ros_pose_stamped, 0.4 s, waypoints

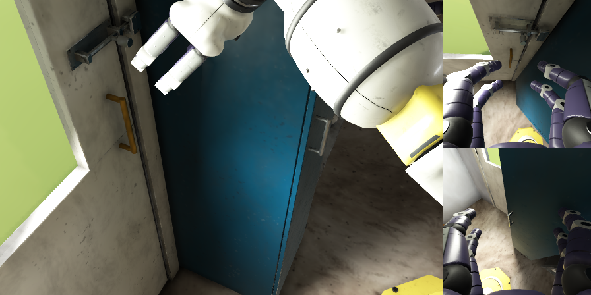R 525 -167 1218, 78 29 -55, 37 -93 3, 202, tips 29 -117 235, 29 116 235, -29 116 235, -29 -116 235. L 979 26 1276, 59 -31 -75, -32 -94 13, 89, tips 29 63 235, 29 -52 235, -29 -52 235, -29 51 235. Camera 752 697 1745, 13 -68 -72, -98 -18 -1
right_pose: {position: {x: 0.5255, y: -0.1669, z: 1.2178}, orientation: {x: -0.864, y: -0.172, z: -0.467, w: 0.075}}
right_gripper: {position: 0.2017}
right_thumb: {thumb_x: 0.0295, thumb_y: -0.1166, thumb_z: 0.2347}
right_index: {index_x: 0.0295, index_y: 0.1164, index_z: 0.2347}
right_middle: {middle_x: -0.0295, middle_y: 0.1164, middle_z: 0.2347}
right_ring: {ring_x: -0.0295, ring_y: -0.1164, ring_z: 0.2347}
left_pose: {position: {x: 0.9790, y: 0.0265, z: 1.2763}, orientation: {x: 0.926, y: -0.132, z: 0.333, w: 0.118}}
left_gripper: {position: 0.0895}
left_thumb: {thumb_x: 0.0295, thumb_y: 0.0634, thumb_z: 0.2350}
left_index: {index_x: 0.0295, index_y: -0.0517, index_z: 0.2349}
left_middle: {middle_x: -0.0295, middle_y: -0.0517, middle_z: 0.2349}
left_ring: {ring_x: -0.0295, ring_y: 0.0514, ring_z: 0.2349}

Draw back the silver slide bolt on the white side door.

right_pose: {position: {x: 0.5255, y: -0.1671, z: 1.2179}, orientation: {x: -0.864, y: -0.173, z: -0.467, w: 0.075}}
left_pose: {position: {x: 1.0091, y: 0.0094, z: 1.2974}, orientation: {x: 0.894, y: -0.148, z: 0.399, w: 0.139}}
left_gripper: {position: 0.0584}
left_thumb: {thumb_x: 0.0295, thumb_y: 0.0424, thumb_z: 0.2350}
left_index: {index_x: 0.0295, index_y: -0.0381, index_z: 0.2349}
left_middle: {middle_x: -0.0295, middle_y: -0.0382, middle_z: 0.2349}
left_ring: {ring_x: -0.0295, ring_y: 0.0381, ring_z: 0.2349}
